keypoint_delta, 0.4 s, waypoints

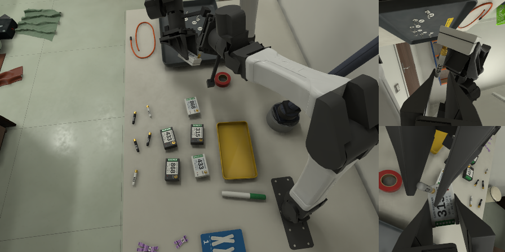R -4 538 517, 12 65 -75, -61 -55 -57, 44. L 31 493 533, -30 36 88, -91 -39 -15, 25. Camera 1477, -2 90 43, 100 2 0

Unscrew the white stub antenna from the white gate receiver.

R494489483499512524533523519 L473493505557527513561519491
